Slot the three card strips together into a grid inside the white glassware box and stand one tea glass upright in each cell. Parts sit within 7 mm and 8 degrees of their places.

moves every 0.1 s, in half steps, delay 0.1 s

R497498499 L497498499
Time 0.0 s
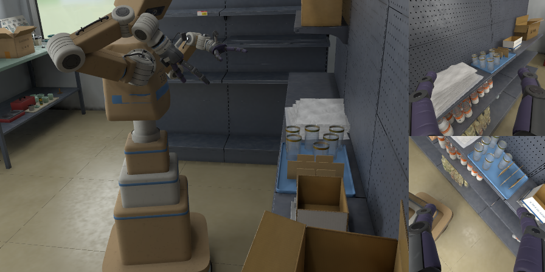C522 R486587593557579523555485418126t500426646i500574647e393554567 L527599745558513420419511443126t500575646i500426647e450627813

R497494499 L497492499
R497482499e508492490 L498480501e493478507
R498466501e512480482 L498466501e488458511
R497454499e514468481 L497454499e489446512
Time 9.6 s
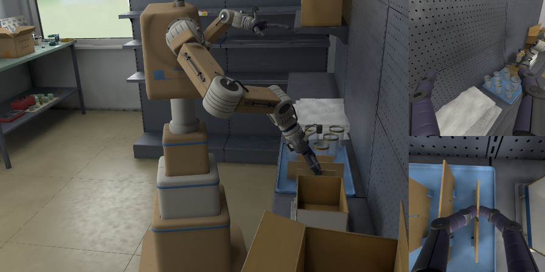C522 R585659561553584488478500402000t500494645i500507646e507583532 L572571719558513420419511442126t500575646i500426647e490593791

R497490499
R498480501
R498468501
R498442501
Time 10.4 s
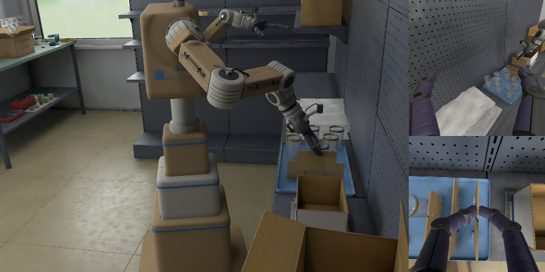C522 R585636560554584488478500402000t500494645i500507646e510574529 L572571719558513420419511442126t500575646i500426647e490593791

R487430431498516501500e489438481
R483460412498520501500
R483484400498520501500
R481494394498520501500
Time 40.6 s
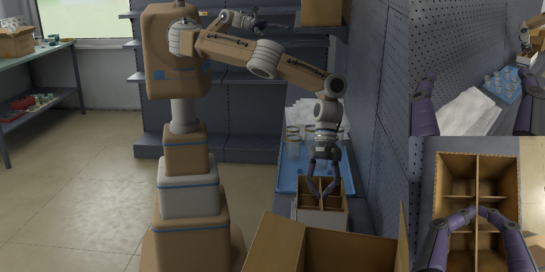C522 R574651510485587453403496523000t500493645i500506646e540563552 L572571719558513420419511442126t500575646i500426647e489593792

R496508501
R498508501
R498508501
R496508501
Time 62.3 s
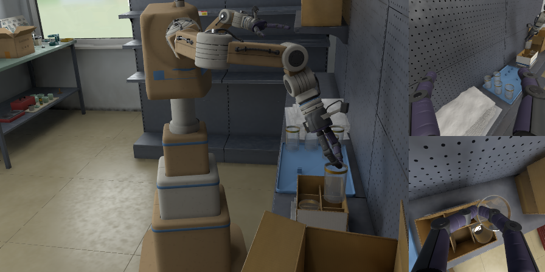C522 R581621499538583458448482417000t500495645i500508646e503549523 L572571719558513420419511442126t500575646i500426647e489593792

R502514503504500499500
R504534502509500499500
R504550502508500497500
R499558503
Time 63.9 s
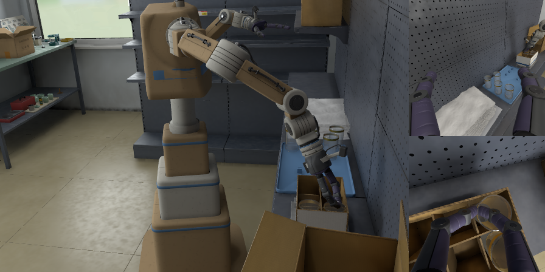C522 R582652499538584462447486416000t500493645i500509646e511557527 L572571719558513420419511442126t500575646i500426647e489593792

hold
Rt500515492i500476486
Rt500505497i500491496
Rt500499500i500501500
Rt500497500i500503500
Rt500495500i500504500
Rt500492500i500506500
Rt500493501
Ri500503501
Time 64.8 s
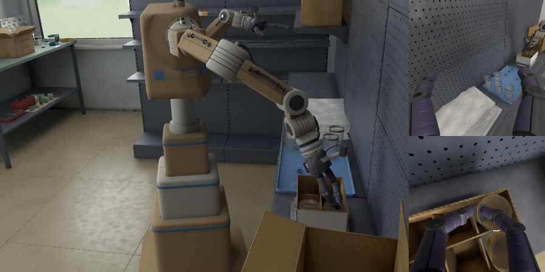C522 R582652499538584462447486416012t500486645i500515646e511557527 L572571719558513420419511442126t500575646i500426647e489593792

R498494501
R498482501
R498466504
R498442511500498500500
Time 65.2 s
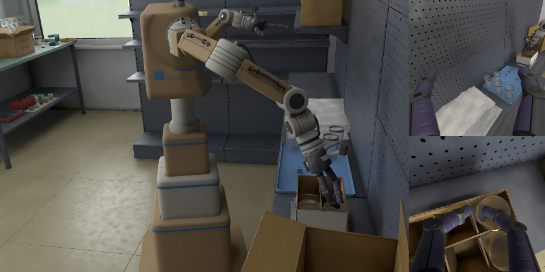C522 R582648499538584462447486416015t500484646i500516647e510556526 L572571719558513420419511442126t500575646i500426647e489593792

R496428527500494500500
R496448561503486501500
R497476594504480502500
R498492613504476502500
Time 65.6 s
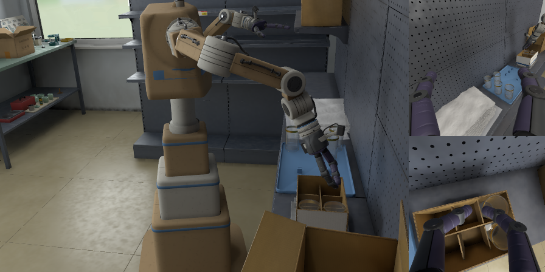C522 R582639512541585467455487411015t500484646i500516647e505553524 L572571719558513420419511443126t500575646i500426647e489593792

R496498614504476502500
R495498613504476502500
R496498614506476501500
R496498612506476501500
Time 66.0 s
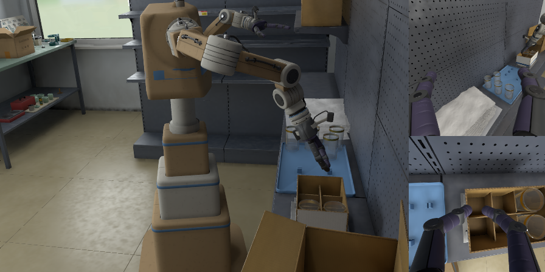C522 R582639536545586477472489405015t500484646i500516647e508553525 L572571719558513420419511442126t500575646i500426647e490593791

R497498616504474502500e546490522
R496498612504476502500e552488527
R498498613504476499500e554494529
R495498613506474501500e551496533
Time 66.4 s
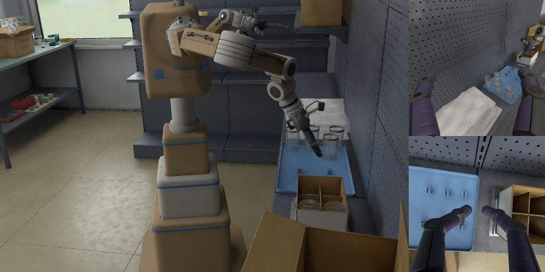C522 R582639560548587487489491401015t500484646i500516647e518551531 L572571719558513420419510442126t500575646i500426647e489593791

R495496613504474502500
R496498612504476502500
R496498612506476501500
R498496613506474501500
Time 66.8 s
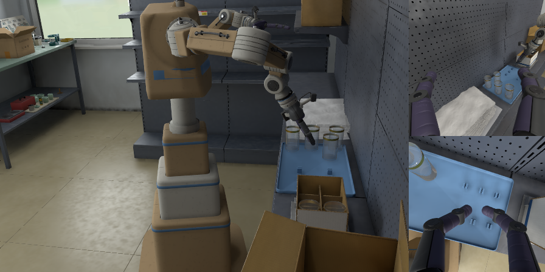C522 R581639585549587499508494400015t500484646i500516647e531551540 L572571719559513420419511442126t500575646i500426647e489593792

R497498609503476501500
R496498612503476501500e556500571
R498496613506476501500e550498570
R497496609506476501500e542498568
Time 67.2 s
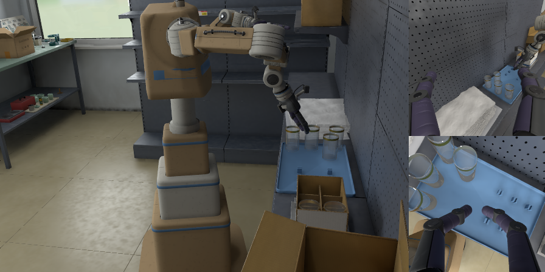C522 R581639609547588509525497403015t500484646i500516647e542550555 L572571719559513420419510442126t500575646i500426647e490593792

R495498610506474501500
R497508599503478501500
R496518583503482501500
R498530550503488501500
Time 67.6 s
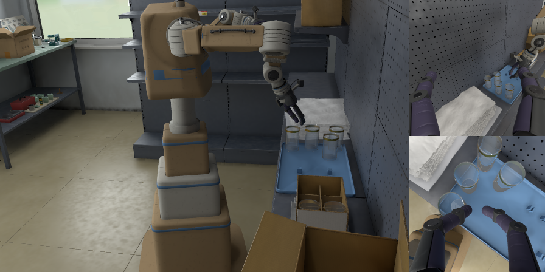C522 R581641631544588518541499409015t500484646i500516647e549553570 L572571720559513420419510442126t500575646i500426647e489593792

R497538521
R497526502502498499500
hold
hold
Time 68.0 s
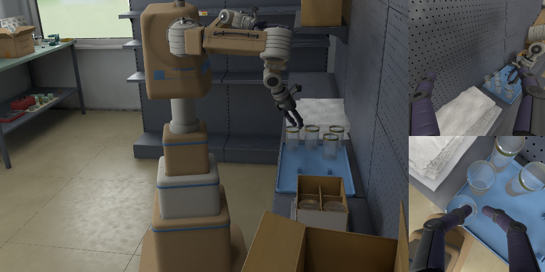C522 R581647634544588520543499410015t500484646i500516647e550557572 L572571719558513420419511442126t500575646i500426647e489593792

hold
R499512498t500505500i500494500
R499526498
R499526498t500505500i500494500
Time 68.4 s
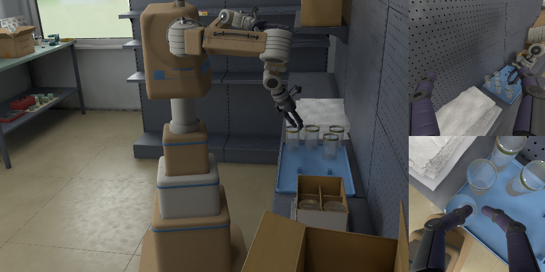C522 R581649634544588520543499410007t500488646i500512647e550559572 L572571720558513420419510442126t500575646i500426647e489593792

R496520498t500505500i500494500
R499508498t500505500i500494500
Rt500503500
Rt500508496i500487493
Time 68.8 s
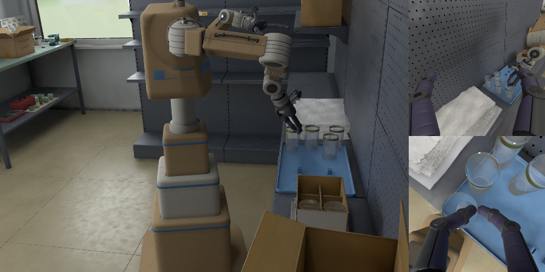C522 R581652634544588520543499410000t500492647i500508648e549561572 L572571719558513420419511442126t500575646i500426647e489593792

Rt500516491i500475485
Rt500522486i500467477
Ri500469479
R497494499t500522488i500468479
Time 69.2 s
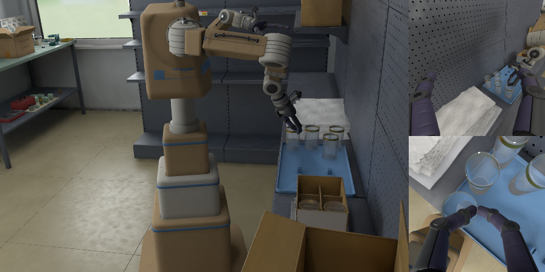C522 R581653634544588520543499410000t500493645i500506646e549561572 L572571719558513420419510442126t500575646i500426647e489593792

R497490499
R497480499
R498466497
R499436498
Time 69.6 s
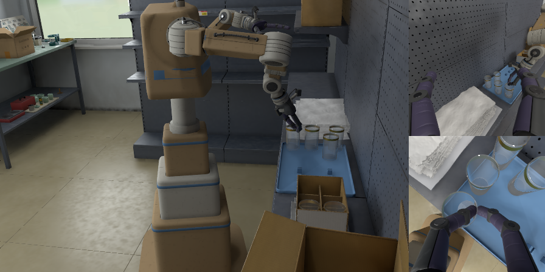C522 R581649634544587521543499410000t500493645i500506646e550559571 L572571719558513420419510442126t500575646i500426647e489593792

R498410497
R496394491500502500500
R494396477501504502500e487426477
R493416447501510502500e476438454
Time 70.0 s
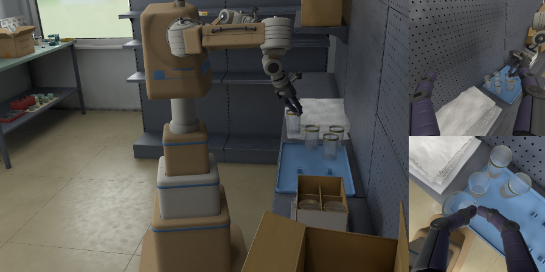C522 R581629632544587521542500409000t500493646i500506646e548545568 L572571720558513420419510443126t500575646i500426647e489593792

R490438417503514501500e462460427
R487468400503518501500e454484415
R486488391503520501500e445502409
R486496388504520502500e437510412
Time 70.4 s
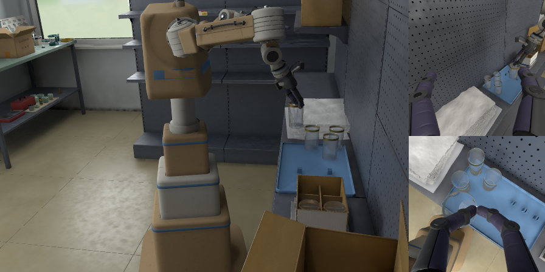C522 R578621612546587517531502405000t500493646i500506646e538540551 L572571719558513420419511443126t500575646i500426647e489593792

R485498386502520503500
R485498389501520502500
R485498389503520501500
R485496389503520501500
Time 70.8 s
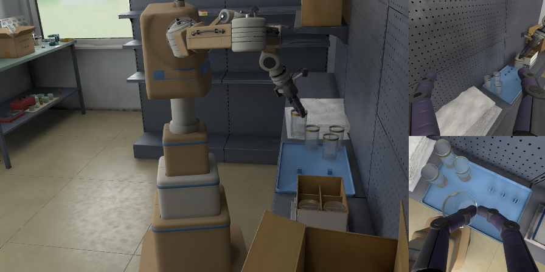C522 R575621588547587512517505402000t500493646i500506646e521544533 L572571719558513420419511443126t500575646i500426647e489593792

R486496391503520501500
R485498389503522501500
R486498391503520501500
R487496393503520501500
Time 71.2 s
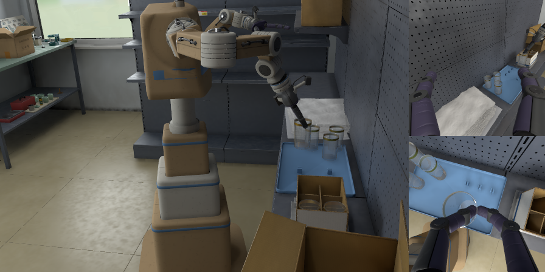C522 R573621564549587508502508400000t500493646i500506646e501550523 L572571719558513420419511443126t500575646i500426647e489593792

R485496394501520502500
R484496392501520502500
R484498392503520501500
R487496393502520499500
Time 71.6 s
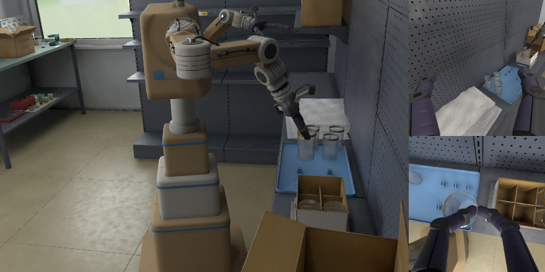C522 R570621541548587503487510401000t500493646i500506646e486554520 L572571719558513420419511443126t500575646i500426647e490593791

R486496398502520499500e467514501
R487496417501516502500e481514501
R491496441500512500500
R496496469
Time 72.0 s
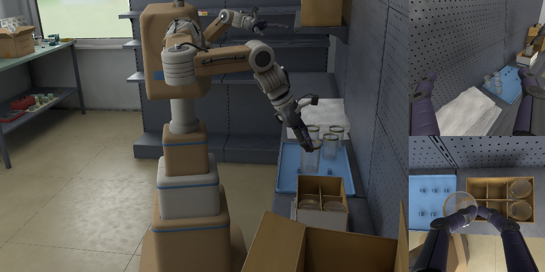C522 R567621522548588499476512404000t500493646i500506646e480557520 L572571719558513420419511443126t500575646i500426647e490593792

hold
R498496501500502500500
hold
hold
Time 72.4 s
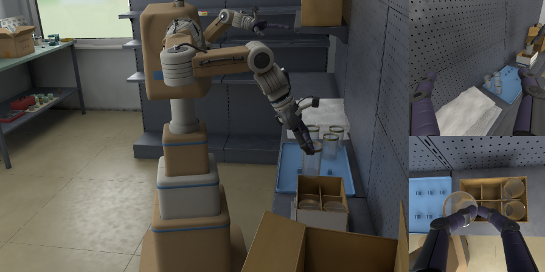C522 R567621521548588498475512404000t500493646i500506646e480557520 L572571719558513420419511442126t500575646i500426647e490593792

hold
hold
R498494504
R499494506
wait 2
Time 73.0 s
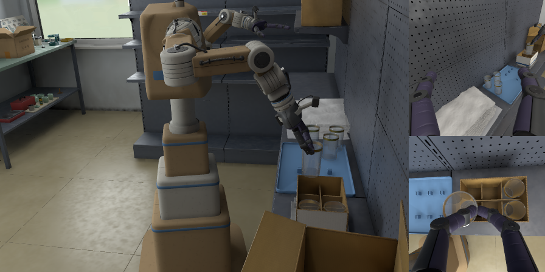C522 R568621521548588498474511404000t500493646i500506646e481557520 L572571719558513420419511442126t500575646i500426647e490593792

R497496502
hold
R495504503497500499500
R493522505494500499500
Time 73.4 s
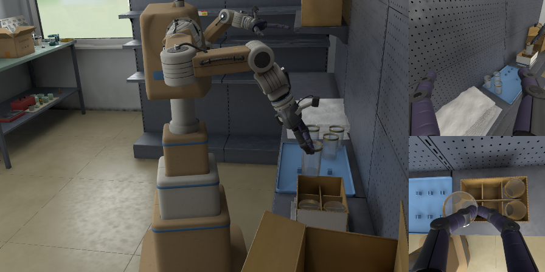C522 R568621521548588497474511404000t500493646i500506646e480557520 L572571719558513420419511442126t500575646i500426647e490593792

R492542506494500499500
R492552503496500498500
R494560502
R497560502
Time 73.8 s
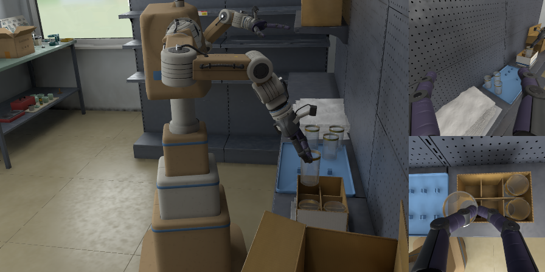C522 R567631522549587494474508404000t500493646i500506646e480558520 L572571719558513420419511442126t500575646i500426647e490593792

R497560502
R497560499
R498556501
R497542502
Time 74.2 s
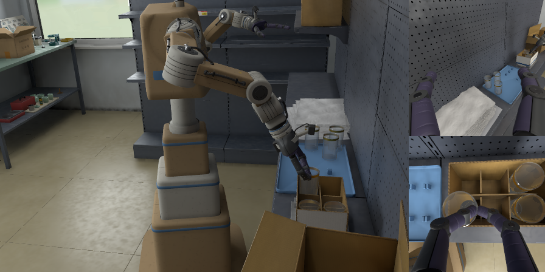C522 R567645522549587494474508404000t500493646i500506646e485557520 L572571719559513420419511442126t500575646i500426647e490593792

R497526502
R497514502
R498508501
hold
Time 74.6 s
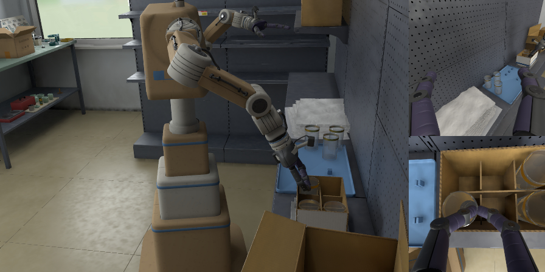C522 R566651522549587494475508404000t500493646i500506646e487557520 L572571719558513420419511442126t500575646i500426647e490593792

hold
Rt500522487i500469480
hold
Rt500513494i500481491
Rt500501500i500498500
Rt500498500i500502500
Rt500496500i500504500
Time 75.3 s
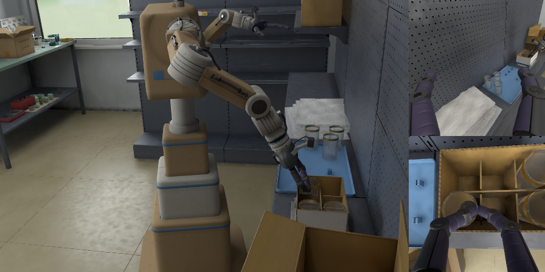C522 R567651522549587494475508404000t500491646i500508647e487557520 L572571719558513420419511442126t500575646i500426647e490593791

Rt500493499i500508499
Rt500492500i500508500
Rt500496500i500505500
hold
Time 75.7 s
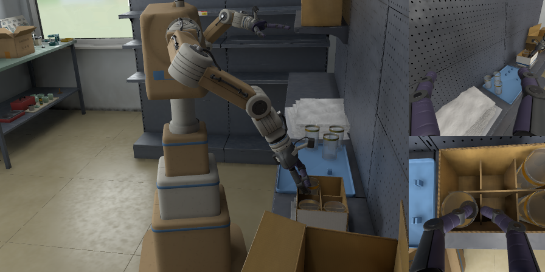C522 R567652522549587494475508404015t500483646i500515646e487557520 L572571719558513420419511442126t500575646i500426647e490593792

R498490501
R498478501
R499458506
R502436513500498500500
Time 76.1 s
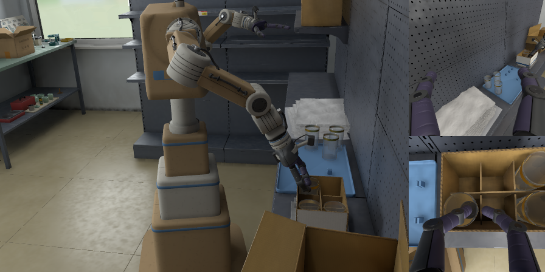C522 R567647522549587494475508404015t500484646i500515646e485557520 L572571719558513420419511442126t500575646i500426647e490593792

R513436533499496498500
R526458567499492498500
R537484593499488498500
R542494604498486497500
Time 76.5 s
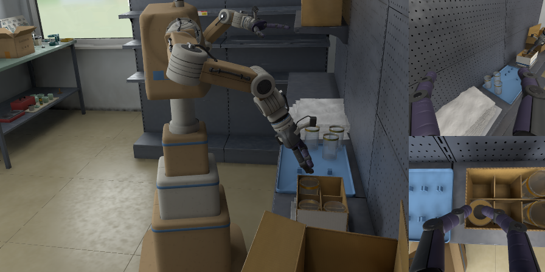C522 R572639535551586497480508402015t500484646i500515646e489556520 L572571719559513420419511442126t500575646i500426647e490593792

R541498603498486497500
R540498604498486497500
R540496604498488497500
R538496602498488497500
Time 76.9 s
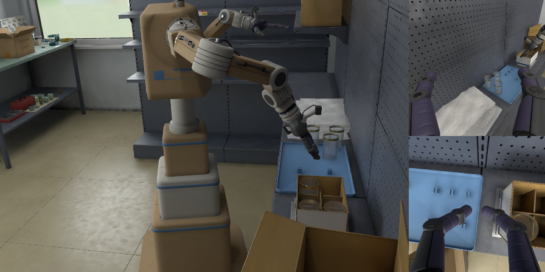C522 R581639557553585500490506401015t500484646i500515646e506554524 L572571719559513420419511442126t500575646i500426647e490593792

R541496603499486496500
R540498601499486496500
R541496603498486497500
R541496603498486497500e584496566
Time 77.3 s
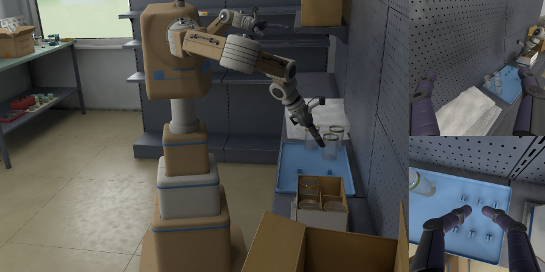C522 R591639579555584504500505400015t500484646i500515646e524554535 L572571719559513420419511442126t500575646i500426647e490593792

R540496601499486496500e575494570
R540496601499488496500e569498576
R539496599498488497500
R538496602498486497500
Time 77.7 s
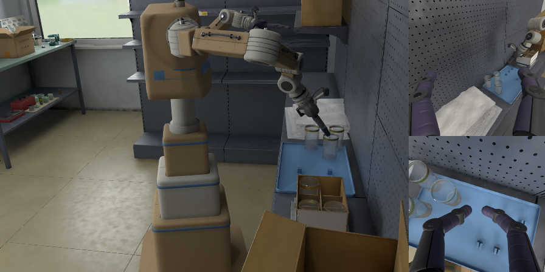C522 R600639601556583508510503401015t500484646i500515646e540554551 L572571719559513420419511442126t500575646i500426647e489593792

R539498599499486496500
R539496599499488496500
R539496599498488497500
R540496601498486497500
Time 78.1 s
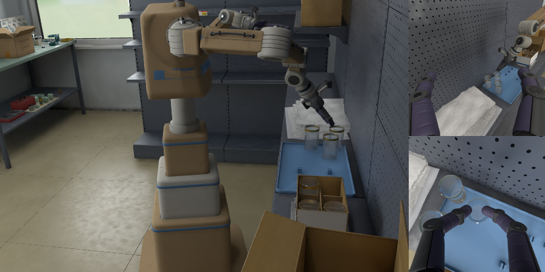C522 R610639622557582512519501402015t500484646i500515646e549555569 L572571719559513420419511442126t500575646i500426647e489593792

R538502595499486496500
R532512582499490496500
R525524561499492496500
R511536531
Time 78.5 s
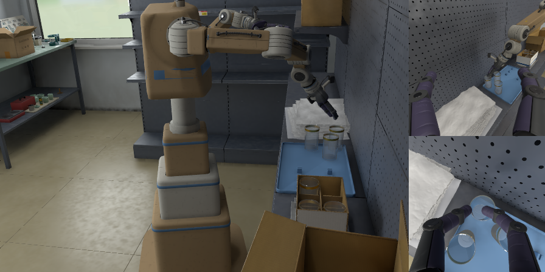C522 R617642641557581516527500404015t500484646i500515646e552559586 L572571720559513420419510442126t500575646i500426647e489593792

R503534508
R499518498
hold
hold
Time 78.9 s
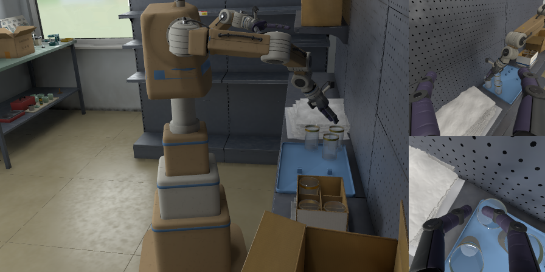C522 R618647642557580516528500404015t500484646i500515646e552563589 L572571719558513420419511442126t500575646i500426647e489593792

hold
hold
R498498494
R497498492
hold
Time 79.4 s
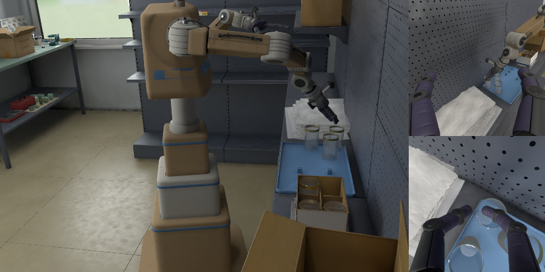C522 R618647642557580516528500404015t500484646i500515646e552563588 L572571719558513420419510442126t500575646i500426647e489593792

hold
R498500497t500501500i500499500
R498512497t500505500i500495500
R497524499
R497526499t500505500i500495500
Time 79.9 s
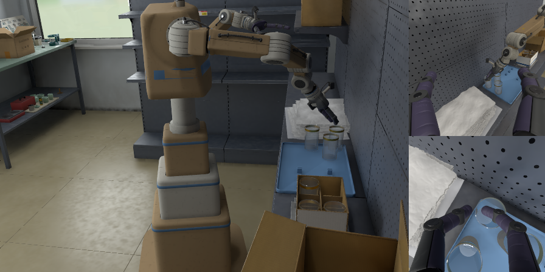C522 R618649641557580516527500404009t500487646i500513647e552565589 L572571719558513420419510442126t500575646i500426647e489593792

R498518497t500505500i500495500
R496510498t500504500i500495500
Rt500499500i500495500
Rt500504498i500493497
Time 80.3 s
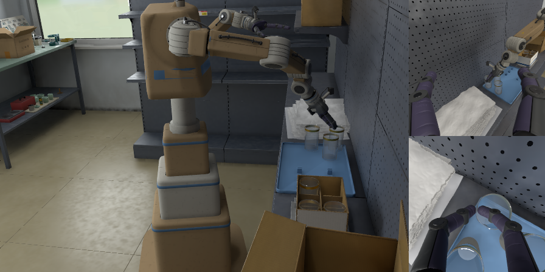C522 R618653642557580516528500404001t500491646i500508647e552567589 L572571719558513420419510442126t500575646i500426647e489593792

Rt500514493i500482490
Rt500522488i500472482
Rt500523487i500470480
R497494499
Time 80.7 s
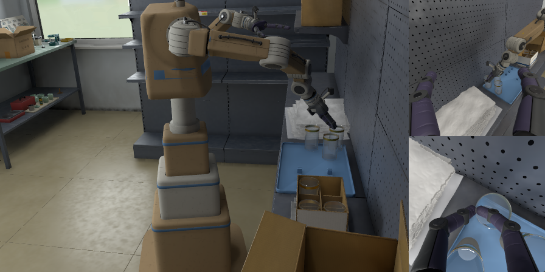C522 R618653642557580516527500404000t500493645i500506646e552567590 L572571719558513420419510442126t500575646i500426647e489593792

R497488499
R499478498
R498466497
R498442497
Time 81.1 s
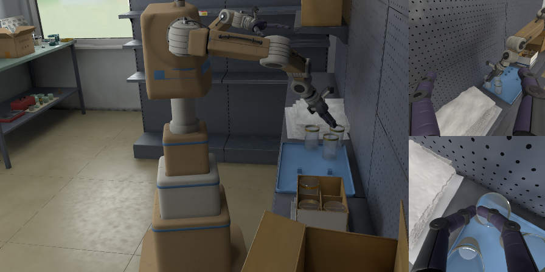C522 R618650642558580516527500404000t500493645i500506646e552564589 L572571719558513420419510442126t500575646i500426647e489593792

R498416497
R497398492
R493398483498502501500
R487410456498508501500
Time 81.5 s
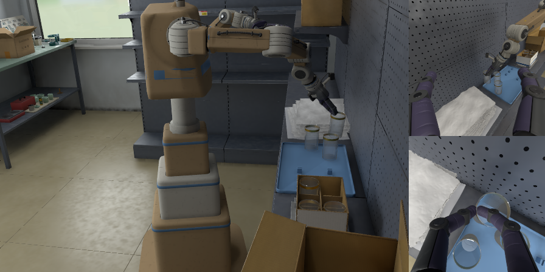C522 R618633641558580516527500404000t500493645i500506646e552552584 L572571719558513420419510443126t500575646i500426647e489593792

R479432427497512502500
R474460406496516501500
R472482398496518501500
R470496397496518501500
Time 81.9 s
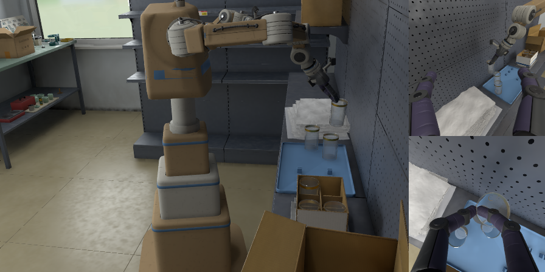C522 R613621625559580509519498402000t500493645i500506646e549545571 L572571719558513420419511443126t500575646i500426647e489593792

R471498394494518502500
R471498394494518502500
R471498394496518501500
R472498398496518501500e467494445
